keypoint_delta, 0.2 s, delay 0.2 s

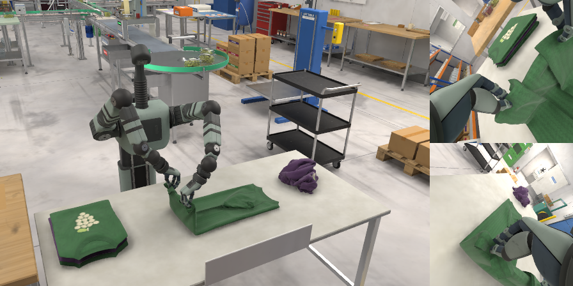R -179 975 1571, 0 100 -1, 87 0 49, 2, tips 12 26 105, 18 40 105, 3 41 106, -11 39 102. L -97 974 1422, 1 100 0, 88 -1 48, 1, tips 13 -30 106, 18 -44 106, 6 -44 106, -11 -39 102. Base. Camera 1925, 1 43 90, 100 -2 0

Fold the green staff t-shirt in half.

R501500500503500503495500498t505535484i498481490m501488494r500500500 L501500500495500498503500503t504464481i497519490m498511494r500501500 B500554501
